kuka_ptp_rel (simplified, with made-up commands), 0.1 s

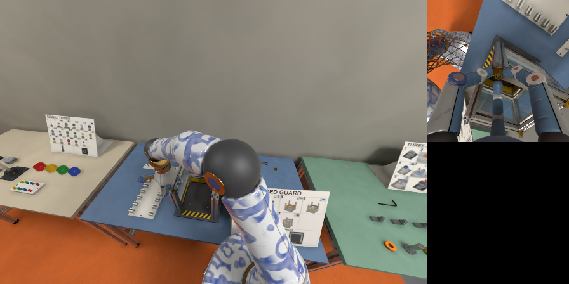R joints -52 29 6 94 -4 58 61, 323 406 261, -1 -1 -100, 100 -2 -1, 20, tips 0 -18 146, 16 9 147, -16 9 147. Torso joints 581. Base. Camera 22 164 852, 73 12 -67, 16 -99 0

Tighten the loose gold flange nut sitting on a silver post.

PTP_REL {A1 2.17, A2 0.43, A3 2.72, A4 -0.32, A5 -1.09, A6 0.42, A7 -11.16}
GRIP(19.8)
